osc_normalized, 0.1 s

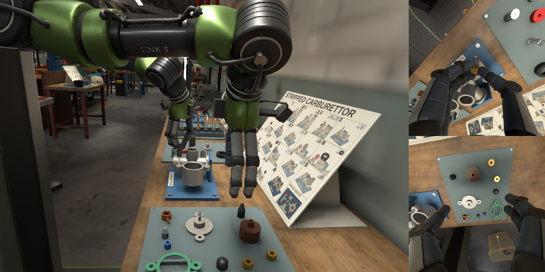R 480 -248 147, 0 0 -100, 0 -100 0, 99, tips 0 -59 145, 12 57 147, -12 57 147. L 374 74 87, -1 0 -100, 70 71 -1, 3, tips 0 10 145, 12 -11 146, -12 -10 146. Base. Camera 388 -641 331, 8 96 -28, 100 -7 6

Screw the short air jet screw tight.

[0.000, 0.000, 0.000, 0.000, 0.000, 0.000, -0.57, 0.000, 0.000, 0.000, 0.000, 0.000, 0.000, 0.000, 0.000, 0.000, -0.003, -0.005, -0.001, -0.008, 0.008, -0.322, 1.00, 0.000, 0.000, 0.000, 0.000, 0.000, 0.000, 0.000, 0.000, 0.000, 0.000, 0.000, 0.000]
